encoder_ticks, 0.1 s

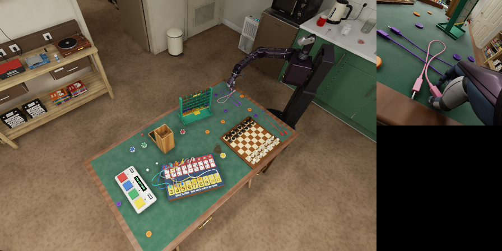R joints 81 7 -102 65 100 -37 0, 541 138 12, -18 13 -98, 56 83 0, 13, tips 13 21 104, 13 58 105, 6 35 60, -8 34 55, -18 33 50. Torso joints 547. Base. Camera 408 1688 1472, 20 -55 -81, -94 -35 0
2969,2129,891,2789,3187,1627,2049,13,13,21,104,13,58,105,6,35,60,-8,34,55,-18,33,50,547,0,0,2048

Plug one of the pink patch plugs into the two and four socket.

3039,2112,782,2864,3048,1687,2224,0,13,33,101,14,46,102,6,36,59,-8,34,53,-18,33,48,547,0,0,2048
